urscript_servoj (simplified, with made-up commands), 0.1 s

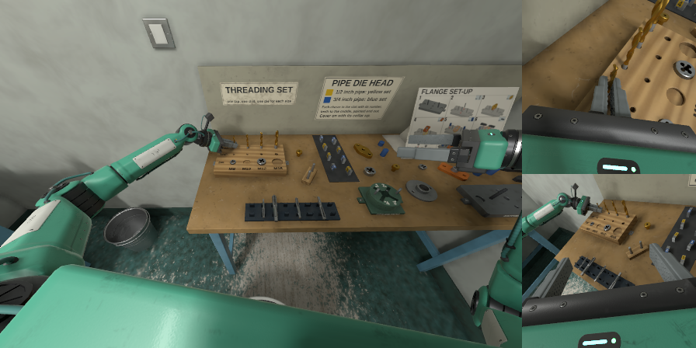R joints 30 40 14 128 -88 90 4, 493 -268 1170, 49 77 -41, 77 -60 -22, 110. L joints 54 48 -57 83 -77 41 -44, 743 233 921, 49 -71 -51, -82 -57 0, 5. Torso joints 622. Base. Head 9 47. Camera 133 13 1412, 67 11 -73, 16 -99 0
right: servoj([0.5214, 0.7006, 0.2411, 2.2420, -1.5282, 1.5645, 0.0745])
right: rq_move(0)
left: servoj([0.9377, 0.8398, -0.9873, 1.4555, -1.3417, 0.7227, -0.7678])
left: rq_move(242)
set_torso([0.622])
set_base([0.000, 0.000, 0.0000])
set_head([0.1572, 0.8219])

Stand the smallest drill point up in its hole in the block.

left: servoj([0.9385, 0.8396, -0.9879, 1.4576, -1.3422, 0.7225, -0.7649])
left: rq_move(255)
set_base([0.000, 0.000, -0.0001])
